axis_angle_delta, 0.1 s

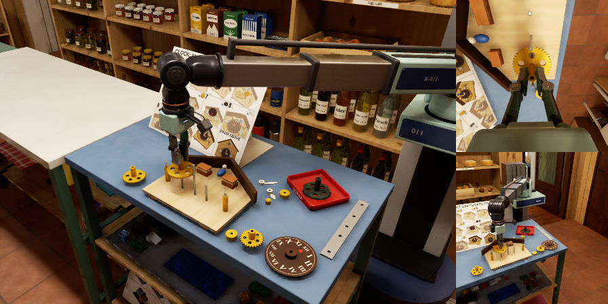R 758 -506 121, 0 0 -100, 100 0 0, 14. Base. Camera 1303 66 621, -67 -52 -53, -61 79 0

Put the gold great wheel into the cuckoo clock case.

position: 0.0 0.0 -0.3; rotation: -0.32 -0.61 -0.72 0.1; gripper: 0.9
